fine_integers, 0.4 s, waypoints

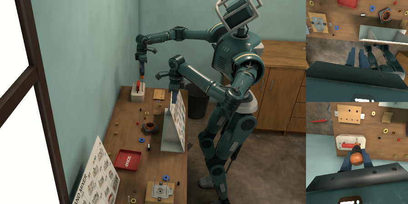R 549 -275 236, -1 -1 -100, -12 99 -1, 29. L 429 298 371, 0 0 -100, -32 -95 0, 13. Base. Camera 684 1620 1275, -9 -82 -56, -99 10 2
54868,-27499,23568,1832,-31303,168,2854,42882,29788,37136,-31004,5040,10,1273,0,0,0

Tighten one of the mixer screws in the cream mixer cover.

54708,-27313,23603,15213,-27464,50,0,42852,29794,37134,-31004,5039,9,1273,1,-1,0
